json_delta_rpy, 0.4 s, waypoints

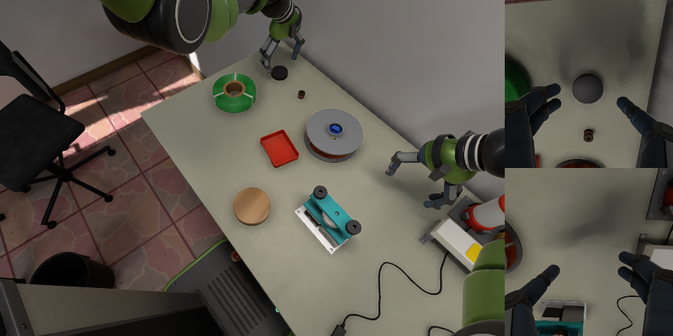R 514 -90 81, 0 0 -100, 10 -100 0, 80, tips 0 -49 145, 12 48 146, -12 48 147. L 588 405 54, 0 0 -100, 98 -21 0, 77, tips 0 48 145, 12 -46 147, -12 -46 147. Base. Camera 109 -34 588, 29 35 -89, 77 -64 -1

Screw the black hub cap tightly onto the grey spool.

{"right": {"position": {"x": 0.1, "y": 0.0, "z": 0.0}, "thumb": {"thumb_x": 0.0, "thumb_y": 0.5, "thumb_z": 0.0}, "index": {"index_x": 0.0, "index_y": 0.7, "index_z": -0.1}, "middle": {"middle_x": 0.0, "middle_y": 0.4, "middle_z": 0.0}}, "left": {"position": {"x": -0.1, "y": -0.2, "z": -34.8}, "rotation": {"roll": 0.1, "pitch": -0.1, "yaw": 0.0}, "grip": 0.62, "thumb": {"thumb_x": 0.0, "thumb_y": 0.3, "thumb_z": 0.8}, "index": {"index_x": 0.0, "index_y": -0.4, "index_z": 0.0}, "middle": {"middle_x": 0.0, "middle_y": 0.3, "middle_z": 0.1}}, "base": {"forward": 0.1, "left": 0.0, "turn_left": 0.0}}
